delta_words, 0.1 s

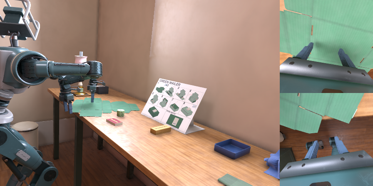R -444 421 1352, 10 99 9, 70 -1 -72, 54. L -351 406 1659, -1 100 1, 17 1 -98, 84. Base. Camera 1226, 2 19 98, 100 -8 0

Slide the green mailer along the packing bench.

R right 0 L right 3 down 1 tipaway 0 B500500500
